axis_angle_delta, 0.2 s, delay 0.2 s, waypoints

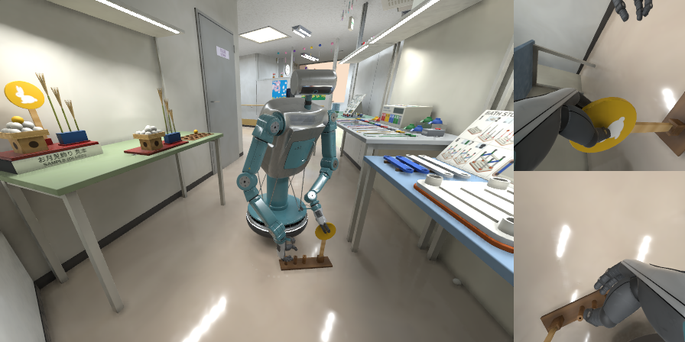R 385 -226 231, 15 81 -56, -10 -55 -83, 40, tips 15 19 124, 21 74 126, 4 74 125. L 404 40 270, 29 36 -89, -83 56 -5, 3, tips 15 -37 124, 22 -55 125, 3 -55 125. Base. Camera 911 -844 1036, -75 55 -37, 59 81 -1

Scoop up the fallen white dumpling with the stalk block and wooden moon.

right position: 0.1 0.1 0.1; gripper: 3.9; thumb: 0.0 0.0 0.0; index: 0.0 0.0 0.0; middle: 0.0 0.0 0.0
left position: 0.4 0.9 -0.2; rotation: 0.81 0.43 0.39 0.4; gripper: 0.0; thumb: 0.3 -2.3 -0.9; index: -0.2 1.5 -0.7; middle: 0.1 0.7 -0.3
base: 0.0 0.0 0.0
